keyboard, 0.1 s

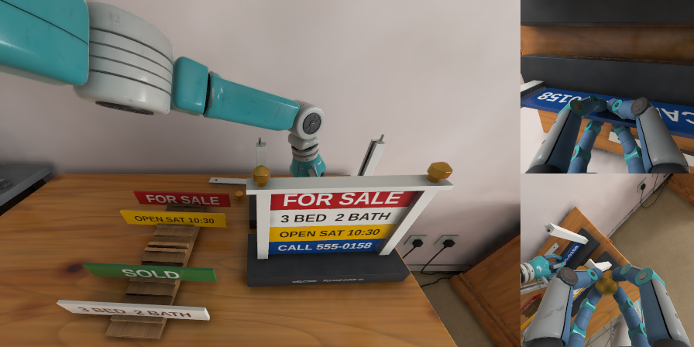R 325 92 178, 9 89 44, -1 44 -90, 21, tips 0 -17 123, 17 0 123, 0 18 123, -17 0 123. L 135 350 373, 24 97 1, -64 16 -75, 5, tips 0 9 122, 9 0 123, 0 -9 123, -10 0 122. Base. Head 26 37. Camera 428, 0 60 80, 100 0 0

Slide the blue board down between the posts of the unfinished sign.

R> x15 L> f1 w1 x5 middle 0 0 -1
